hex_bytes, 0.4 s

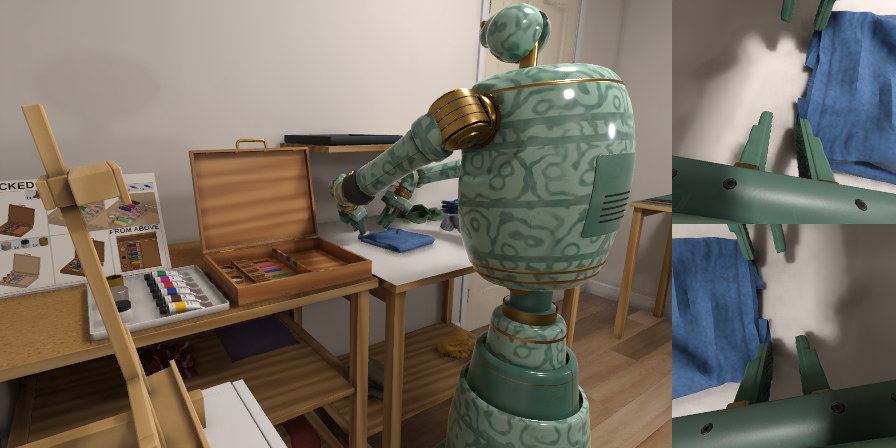R 178 358 1528, -56 81 -20, -62 -25 74, 25. L 84 363 1450, 30 81 51, 62 24 -75, 25. Base. Camera 397, 0 23 97, 100 0 0

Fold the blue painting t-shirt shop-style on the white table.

82D7E678E80080080069082281E78980080080069A800800800
